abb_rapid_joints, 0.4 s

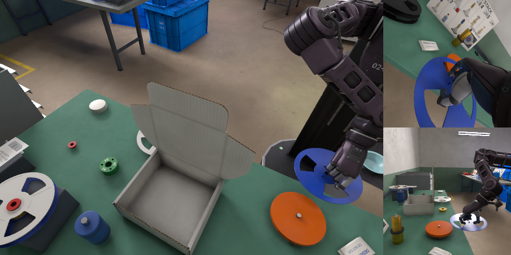R joints 102 16 -124 116 -133 69 -69, 468 6 73, 0 -5 -100, 100 8 0, 21, tips 13 16 90, 14 62 92, 5 37 57, -8 35 50, -18 34 46. Torso joints 616. Base. Camera 940 -136 617, -52 -42 -74, -61 79 -1
MoveAbsJ [101.6,16.4,-123.8,116.1,-133.1,68.6,-69.4], vmax, fine, tool0;
g_MoveTo 21.1;
Set_thumb [13.4,15.9,90.4];
Set_index [13.5,62.4,91.8];
Set_middle [5.4,36.6,56.7];
Set_ring [-8.2,35.2,50.4];
Set_little [-18.3,34.2,45.8];
Set_torso [615.7];
Set_base [0.0,0.0,0.0];

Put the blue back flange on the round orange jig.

MoveAbsJ [101.6,16.7,-123.8,113.6,-132.6,66.6,-71.7], vmax, fine, tool0;
g_MoveTo 17.4;
Set_thumb [13.3,17.6,89.6];
Set_index [13.7,59.1,90.8];
Set_middle [5.4,36.6,56.8];
Set_little [-18.1,34.2,45.9];
